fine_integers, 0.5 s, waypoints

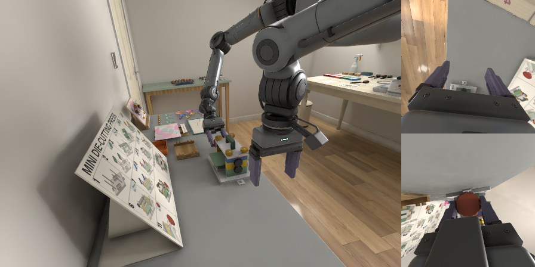R 383 -137 43, 0 87 -50, -100 0 0, 54. L 374 251 146, 0 0 -100, 100 0 0, 83. Base. Camera 606 572 439, -18 -89 -42, -97 23 -7
38259,-13674,4312,-15839,15818,9154,5432,37361,25063,14610,-22235,-22154,7,8318,0,0,0

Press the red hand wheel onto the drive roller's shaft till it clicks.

38275,-12550,4405,-15865,15800,9168,4368,37376,25079,14619,-22234,-22155,4,8318,0,-2,0
